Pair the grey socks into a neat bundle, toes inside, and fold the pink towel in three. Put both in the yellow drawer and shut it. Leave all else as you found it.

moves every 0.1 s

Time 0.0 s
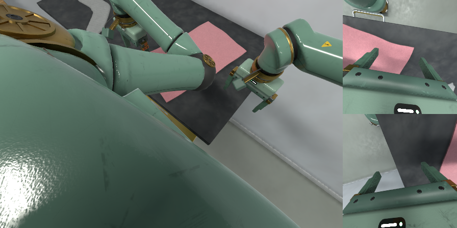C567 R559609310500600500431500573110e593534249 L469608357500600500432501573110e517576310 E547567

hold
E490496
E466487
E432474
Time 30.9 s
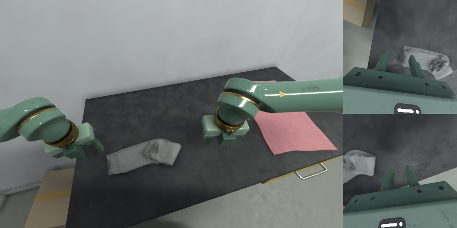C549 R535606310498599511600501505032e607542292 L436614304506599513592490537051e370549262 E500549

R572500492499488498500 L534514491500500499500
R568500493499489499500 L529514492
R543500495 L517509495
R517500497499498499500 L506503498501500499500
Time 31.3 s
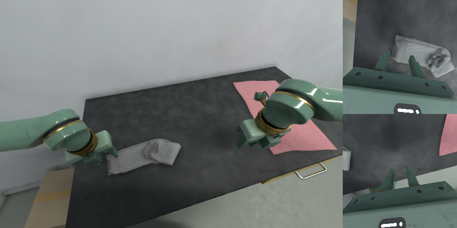C549 R560606307497599511598501519032e626540272 L447619301506599513592489537051e375555271 E500549

R502500500
hold
hold
hold
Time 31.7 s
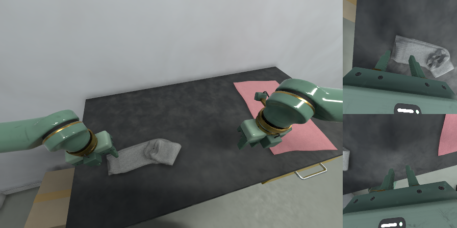C549 R561606307498599510598500519032e627540272 L448619301507599514592488537051e375555270 E500549

R501500500 L500499500
hold
R501500499
hold
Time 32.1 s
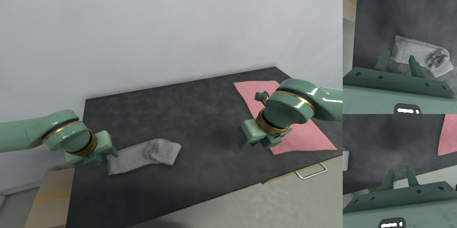C549 R561606307498599510598500519032e627540272 L448619301507599514592488537051e375555270 E500549

L500499500
hold
L500508499
L500525498499500500500
L500533497
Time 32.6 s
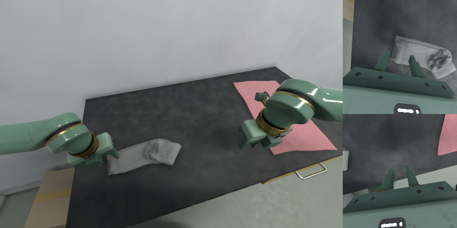C549 R561606307498599510598500519032e627540272 L448623301507599513592488537051e376557270 E500549

L500529498
L500518499
hold
hold
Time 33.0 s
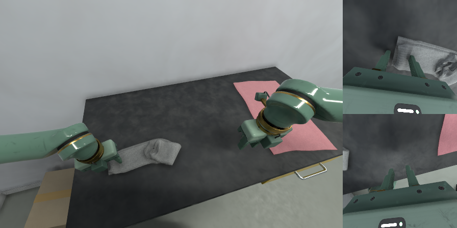C549 R561606307498599510598500519032e627540272 L448631301507599513592489537051e377561270 E500549

hold
hold
L503504500500501499492
L505503501
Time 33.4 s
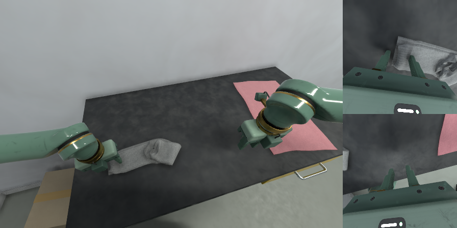C549 R561606307498599510598500519032e627540272 L448631300506599512592490538046e377561271 E500549

L510503503501501498492
L510502503
L509501503501500498492
L509501503
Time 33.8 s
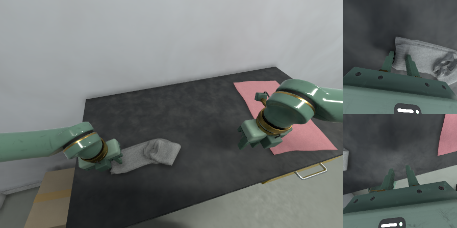C549 R561606307498599510598500519032e627540272 L451631301506599513592489537034e379562273 E500549

L508501503501500498492
L507500503
L504500502501500499492
hold
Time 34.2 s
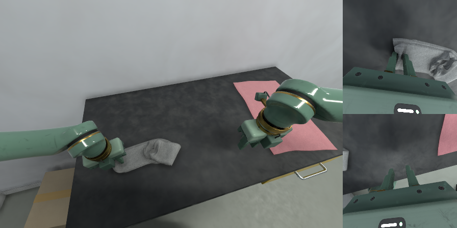C549 R561606307498599510598500519032e627540271 L453631302508599513592488537018e380562274 E500549

L500500499501500500492
hold
L500500500500500500495
hold
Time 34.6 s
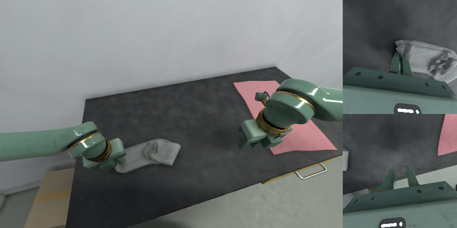C549 R561606307498599510598500519032e627540272 L453631302508599514592487536005e380562274 E500549

L499501499500500500497
L499501499
L500500500
L506488503499503504500e509492515
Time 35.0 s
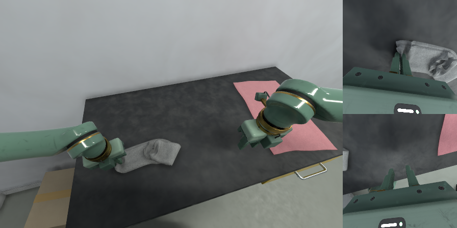C549 R561606307498599510598500519032e627540272 L453631302508599514592487536005e380563274 E500549

L514473507499508508500e520483530
L522464511499511510500
L526465513498511511500
L530470513498511511500
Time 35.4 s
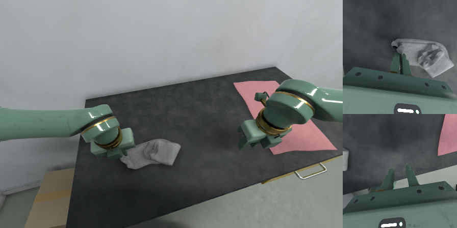C549 R561606307498599510598500519032e627540272 L461619306497599512597500524005e391555288 E500549

L533474513499511511500
L537480512499512511500
L540486511499512512500
L541495509499513512500
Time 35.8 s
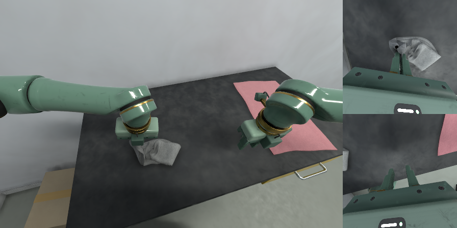C549 R561606307498599510598500519032e627540272 L476611311483598512598516507004e413547302 E500549

L541503507499513512500
L535511503499512511500
L529515500500511510500
L521518499500509508500
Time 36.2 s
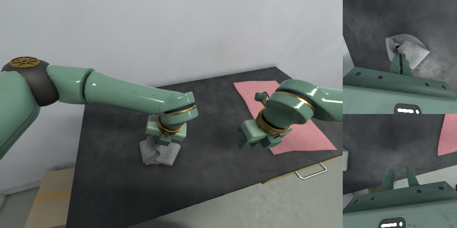C549 R561606307498599510598500519032e627540272 L491614313469594515594533490004e437544307 E500549

L516519499500507506500
L512520499500505503500
L510521498500504502500
L506515498
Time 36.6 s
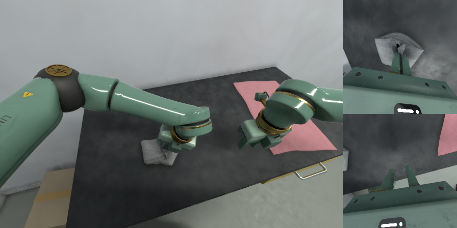C549 R561606307498599510598500519032e627540272 L497623313464592517591539482004e447549307 E500549

hold
hold
hold
hold
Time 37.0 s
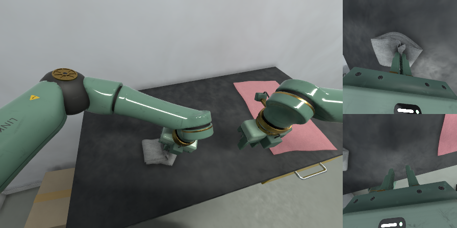C549 R561606307498599510598500519032e627540272 L497625312464592517590539482004e448550307 E500549

L506499499499500496528
L512498498498500491500
L518495496497500485500
L520491495497500482500
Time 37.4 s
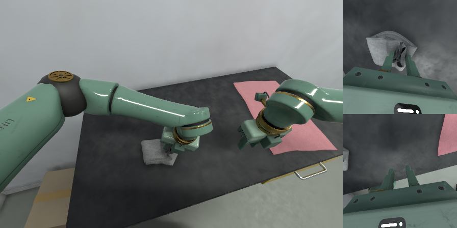C549 R561606307498599510598500519032e627540272 L502624312475596515594527481032e445552306 E500549

L517485496496500481500
L509479497496500483500
L494473500498500487500
L478470503499500492500
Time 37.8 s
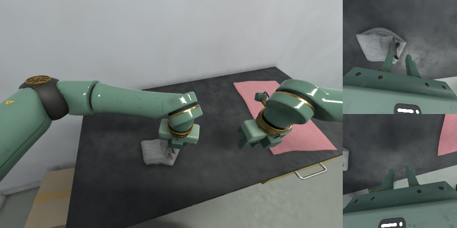C549 R561606307498599510598500519032e627540271 L505615311499599510598503481032e433553306 E500549

L461473505499498496500
L448478505498495499500
L439484502497491500500
L434488500497488500500
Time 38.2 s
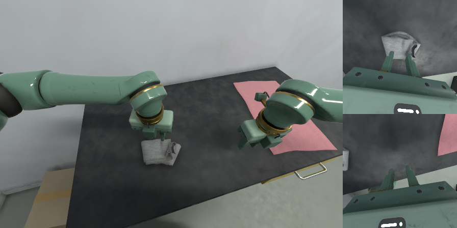C549 R561606307498599510598500519032e627540271 L486606313502600508599499487032e412548302 E500549

L430491497497486501500
L428492496496484501500
L428494496496484501500
L428495496496484501500
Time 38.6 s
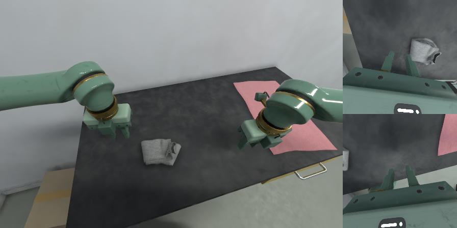C549 R561606307498599510598500519032e627540271 L457602312501600504600499509032e387545286 E500549

L428494496496484501500
L433494495496484501500
L456496497498489501500
L482499499499496501500
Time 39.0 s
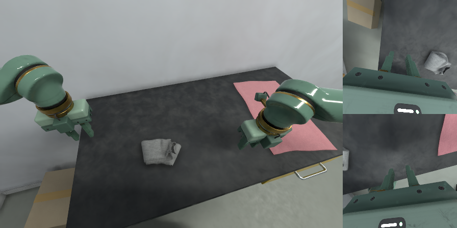C549 R561606307498599510598500519032e627540272 L433600311500600500596500528032e373543268 E500549

hold
hold
L500500499
hold
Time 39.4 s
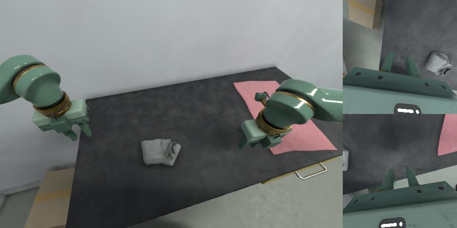C549 R561606307498599510598500519032e627540272 L431600311499600500596501529032e372543268 E500549

L500500499
L499500499
hold
hold
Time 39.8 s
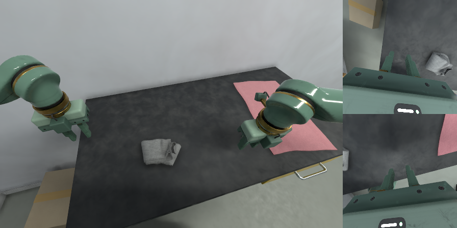C549 R561606307498599510598500519032e627540272 L431600311499600500596501529032e372543268 E500549

hold
hold
B500497500
B500491501
B501485501
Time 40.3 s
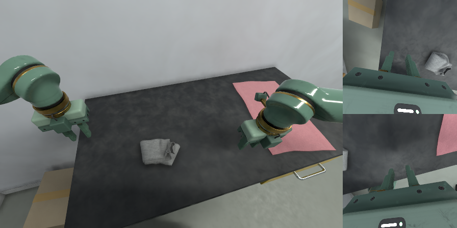C549 R561606307498599510598500519032e627540271 L431601311500600500596500529032e372543268 E500549

R502500500 B501478501
B502472502
B502466503
B502460503
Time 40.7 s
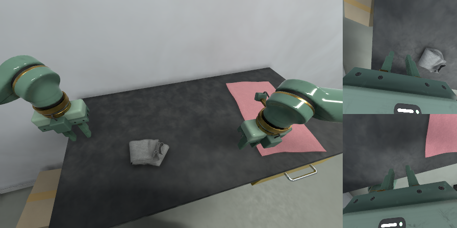C549 R561606307498599510598500519032e625540271 L431601311500600500596501529032e371543268 E500549

B502455503
B503450503
B503446504
L501500500 B503443504
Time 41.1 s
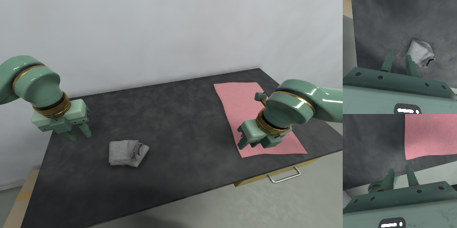C549 R561606307498599510598500519032e624540271 L431601311499600500596501529032e369543268 E500549

B503439504
B503437504
B503436505
B504435505
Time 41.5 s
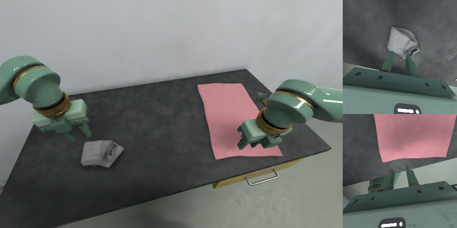C549 R561606307498599510598500519032e623540271 L431601311499600500596501529032e369543268 E500549

B504434505
B504434504
B503435504
B503438504
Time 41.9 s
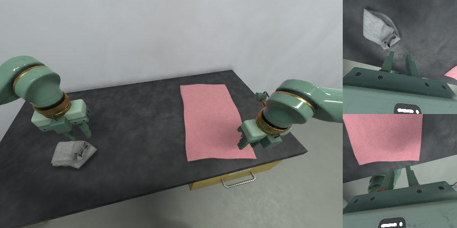C549 R561606307498599510598500519032e623540271 L431601311499600500596501529032e369543268 E500549

B503440504
B503443504
B503447504
B503451504
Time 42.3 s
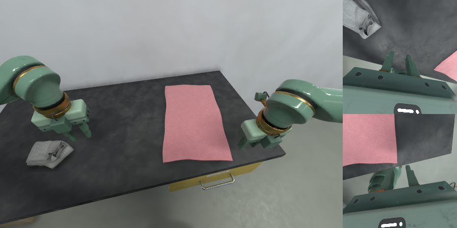C549 R561606307498599510598500519032e624540271 L431600311499600500596501529032e369543268 E500549

B502455503
B502461503
B502467502
B502473502
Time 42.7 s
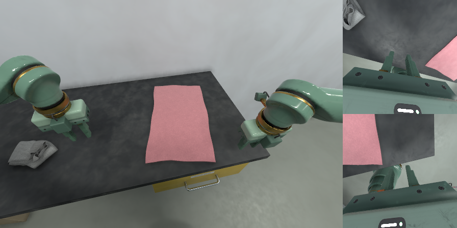C549 R561606307498599510598500519032e626540272 L431600311499600500596501529032e372543268 E500549

B501479501
B500485501
B500492501
hold
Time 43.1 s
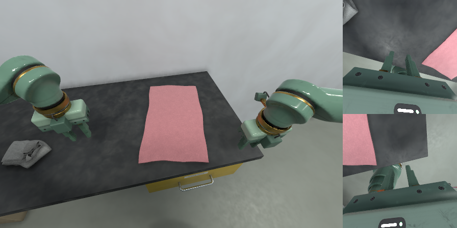C549 R561606308498599510598500519032e626540272 L431600311499600500596501529032e372543268 E500549

hold
hold
hold
hold
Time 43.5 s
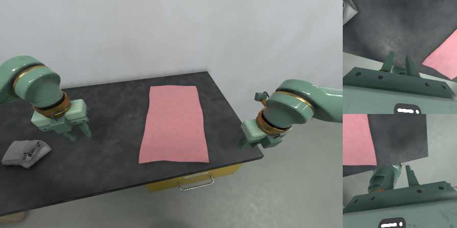C549 R561606307498599510598500519032e627540272 L431601311499600500596501529032e372543268 E500549

hold
hold
R490502499500515501500 L517505498501487499500
R480504498499531502500 L534511496501475499500
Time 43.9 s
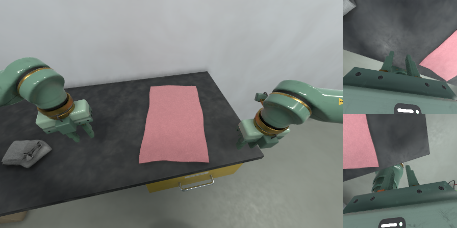C549 R560606307498599510599501511032e626541273 L433601311500600500594500535032e373544269 E500549

R474506499499538503500 L542515496501469499500
R474506499499538503500 L541514496501468498500
R474506498499538503500 L541514495502468498500
R475505497499538503500 L541514495502469498500
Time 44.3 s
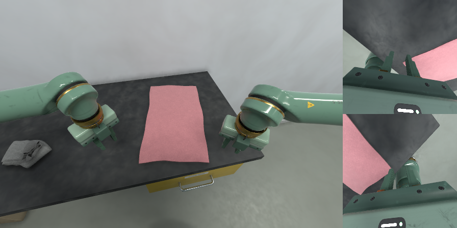C549 R548609307499600509587505451032e618546282 L452608308501600503565497576032e382551280 E500549

R475506498499538503500 L540515496501471498500
R474507499499537503500 L539515496501473498500
R471509498499537503500e475517517 L539516495502475499500
R469511498499537503500 L538516495502478499500
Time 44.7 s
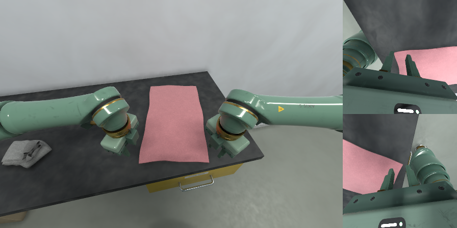C549 R538612306500600507555506417032e609554289 L467614307501600505535495593032e395560289 E500549

R466515497499538503500 L537517496501481499500e532518515
R466517497499535502500 L533516496501484498500e529511514
R477511498500522501500 L521510498501490499500e518504509
R491504499
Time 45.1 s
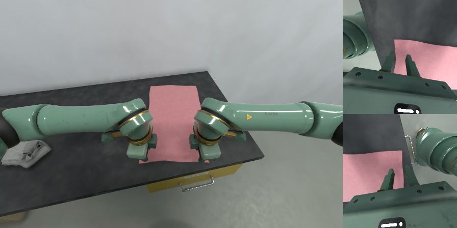C549 R525618305500600506511506401032e597563294 L480620305500600506512494599032e407566295 E500549

R499500499500501501500 L501499499
hold
hold
hold
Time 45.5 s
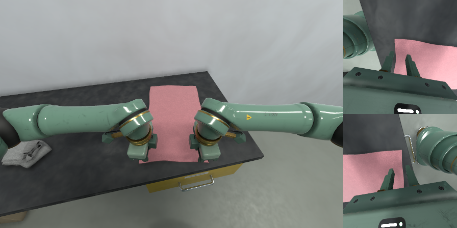C549 R525618306499600506511506401032e597563294 L480620305501600506513494599032e407566295 E500549

hold
R500499499
L500499500
R499499500
hold
L500500500
hold
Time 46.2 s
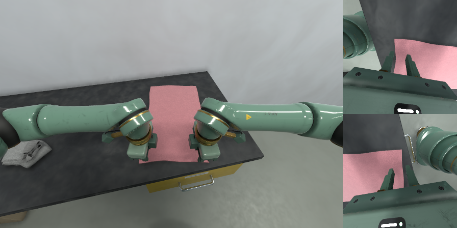C549 R525618306499600506511506401032e597563294 L480620306501600506513494599032e407565295 E500549

R501509500 L502508499
R502525503501500500500 L505524497
R503533504 L506532496
R502528503 L504528497
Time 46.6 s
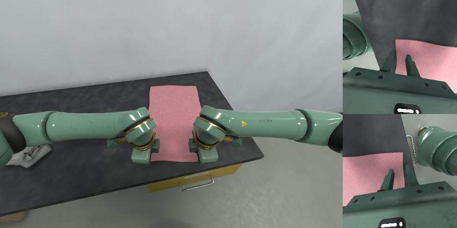C549 R525626307499600506511506401032e597567293 L482628305501600506513494599032e409570294 E500549

R501517501 L501517499e501505498
R500507500 L500507499e500499500
Le499499500
L500503499499500500500
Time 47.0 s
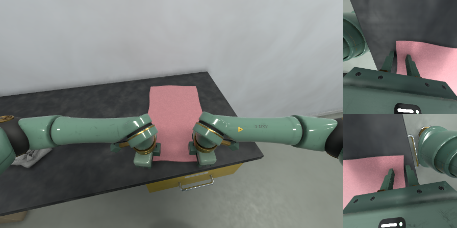C549 R526631308499600507511507401032e597570292 L482632305501600507513493599032e409571294 E500549

hold
hold
R500502500499500500468 L500503499500500500468
L500502499
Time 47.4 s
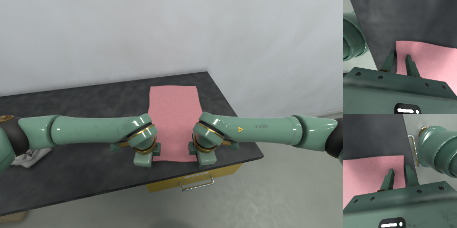C549 R526631308499600507511507401024e597570292 L482632305501600506513494599029e409571294 E500549

L500502500499500500500
hold
hold
hold
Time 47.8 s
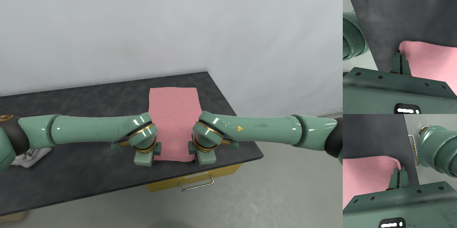C549 R525630308499600507511507401004e597570292 L483631305502600506513494599003e409571294 E500549

hold
hold
R501483502 L498485501
R500464505 L500465504
R500451506499500499500 L501451506
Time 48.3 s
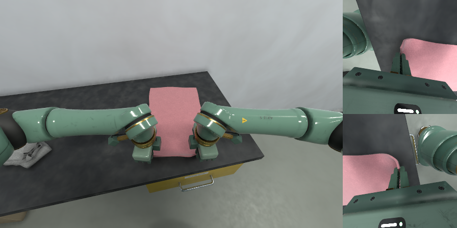C549 R525621309499600506511506401004e597566293 L483622306501600506513494599003e409567295 E500549

R500449504498500499500 L502449504499500501500
R500448501497500500500 L502448501497500500500
R500448500496500500500 L501447498496500500500
R500447498496500500500 L501446497496500500500
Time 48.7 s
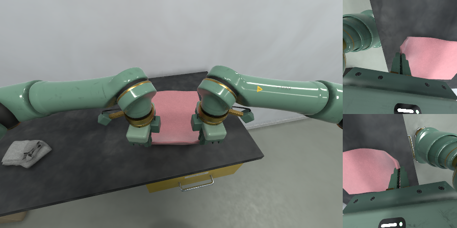C549 R525600309499600502511502401004e597554297 L483600306501600502513498599003e410555300 E500549

R499446497495500499500 L501446496496500500500
R499446496495500499500 L501446496495500500500
R499450497496500500500 L500450495495500500500
R500468497497500500500 L500468497
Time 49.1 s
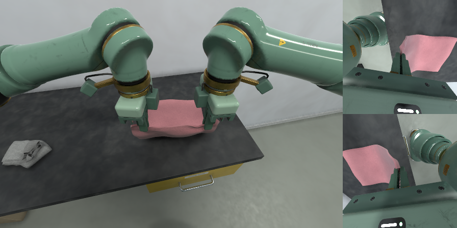C549 R525578308499600497511497401004e596541299 L483579305501600496513503599003e412542302 E500549

L501488498
R500499500
hold
hold
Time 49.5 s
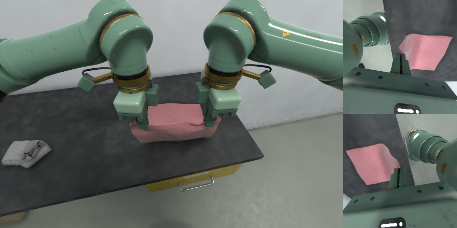C549 R525577308500600496511496401004e595539299 L483578305501600496513504599003e412540302 E500549

hold
R500500499
hold
hold
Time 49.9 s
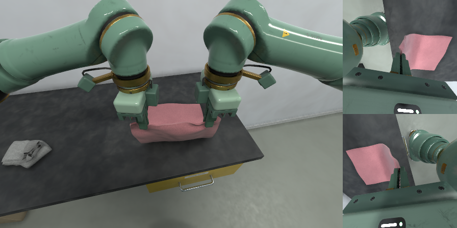C549 R525577308500600496511496401004e595539299 L483578305501600496513504599003e412540302 E500549

hold
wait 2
R503519505496500500500 L500519508495500501500
R506539510492500500500 L500539516491500501500
R507550515489500500500 L500550521489500501500
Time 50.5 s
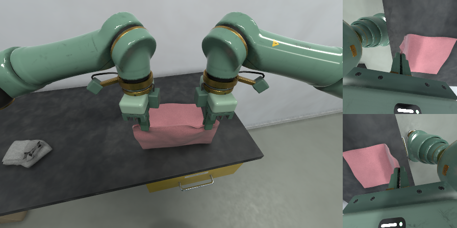C549 R526582310500600492511492401004e596544300 L484583307500600491513509599003e413545303 E500549

R507548516489500499500 L500548521490500500500
R505545516488500499500 L499546521489499500500
R503543519488500499500 L498543522488499500500
R502541522487500499500 L498542523487500500500
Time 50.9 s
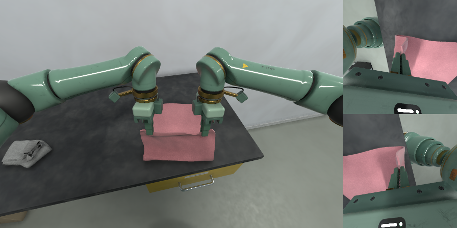C549 R528604317500596473512473404004e592553300 L484605317500596472512528595003e417554303 E500549

R502539522488500499500 L498540523488500500500
R501536518490500499500 L498536519490500500500
R501533514491500500500 L498532514492500500500
R501529510493500500500 L498530510493500501500
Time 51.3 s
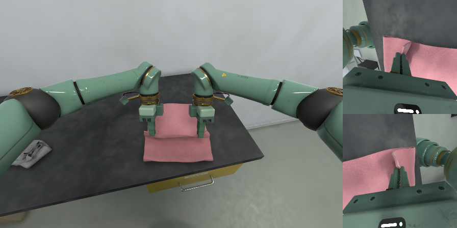C549 R528618324500591458512459410004e582559302 L484619324501591458513542590003e427560303 E500549

R501526508495500499500 L498527508495500501500
R502516505497500499500 L498516505497500501500
R501506501 L498505502
hold
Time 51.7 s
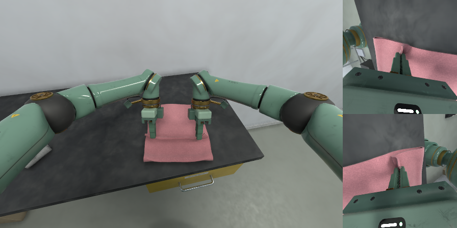C549 R528627327500588452511452413004e576562302 L484628327501587451513548587003e433563304 E500549

hold
hold
R501498503500500499528 L499499502500500500529
R501495505501500499500 L499496505
